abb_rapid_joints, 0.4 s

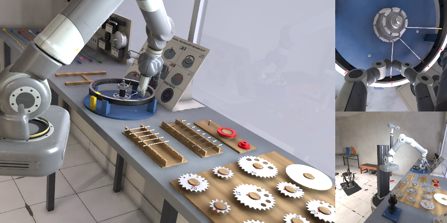R joints -14 32 41 100 -24 55 -30, 420 462 78, -8 25 -96, 33 92 21, 0, tips 0 -11 176, 30 106 171, 0 10 178, -30 106 170. Torso joints 680. Base. Camera 231 -864 552, 21 90 -38, 98 -16 15
MoveAbsJ [-14.4,32.2,41.0,99.8,-24.4,54.7,-30.4], vmax, fine, tool0;
g_MoveTo 0.0;
Set_thumb [0.0,-10.8,175.9];
Set_index [30.3,105.8,171.1];
Set_middle [0.0,10.3,178.1];
Set_ring [-30.3,105.6,170.3];
Set_torso [679.6];
Set_base [0.0,0.0,0.0];

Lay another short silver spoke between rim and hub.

MoveAbsJ [-25.3,23.8,32.1,111.2,-33.9,36.2,-10.3], vmax, fine, tool0;
Set_thumb [0.0,-7.1,174.4];
Set_index [30.3,106.2,170.5];
Set_middle [0.0,4.4,175.7];
Set_base [-0.1,0.0,0.0];
